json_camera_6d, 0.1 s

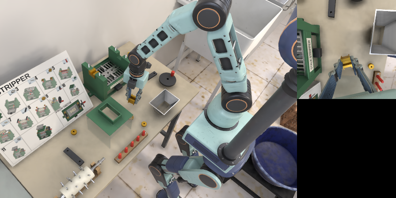R -74 -5 1148, -13 59 80, 91 39 -13, 30. Base. Camera 1749, 13 -59 -80
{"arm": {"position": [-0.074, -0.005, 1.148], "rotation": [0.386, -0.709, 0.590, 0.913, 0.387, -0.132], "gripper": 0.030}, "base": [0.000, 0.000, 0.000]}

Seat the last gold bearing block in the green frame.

{"arm": {"position": [-0.077, -0.052, 1.124], "rotation": [0.263, -0.752, 0.604, 0.956, 0.286, -0.061], "gripper": 0.000}, "base": [0.000, 0.000, 0.000]}
